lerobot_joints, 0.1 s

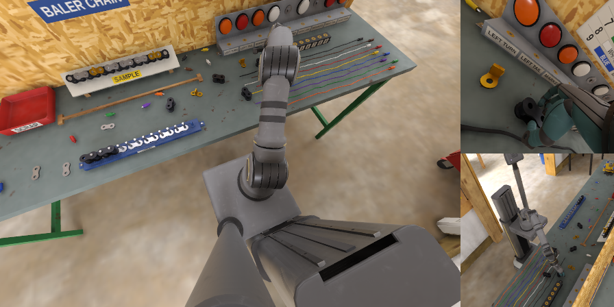R joints 24 47 -11 69 26 30 -26, 599 -286 16, 0 0 -100, 93 -36 0, 19, tips 13 17 90, 14 62 92, 6 36 63. Torso joints 513. Base. Camera -8 137 579, 34 -14 -93, -37 -93 0
{"j1.pos": 24.1, "j2.pos": 47.0, "j3.pos": -10.9, "j4.pos": 69.2, "j5.pos": 25.9, "j6.pos": 29.5, "j7.pos": -26.3, "grip.pos": 24, "thumb_x.pos": 13.4, "thumb_y.pos": 17.0, "thumb_z.pos": 90.1, "index_x.pos": 14.0, "index_y.pos": 61.9, "index_z.pos": 91.6, "middle_x.pos": 5.6, "middle_y.pos": 36.2, "middle_z.pos": 62.6, "t1.pos": 512.6, "forward.pos": 0.0, "left.pos": 0.0, "turn_left.pos": 0.0}

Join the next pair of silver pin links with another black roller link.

{"j1.pos": 24.1, "j2.pos": 47.0, "j3.pos": -10.9, "j4.pos": 69.3, "j5.pos": 25.9, "j6.pos": 29.5, "j7.pos": -26.3, "grip.pos": 18, "thumb_x.pos": 14.4, "thumb_y.pos": 22.0, "thumb_z.pos": 90.1, "index_x.pos": 14.0, "index_y.pos": 56.9, "index_z.pos": 91.6, "middle_x.pos": 5.7, "middle_y.pos": 36.2, "middle_z.pos": 61.8, "t1.pos": 512.6, "forward.pos": 0.0, "left.pos": 0.0, "turn_left.pos": 0.0}
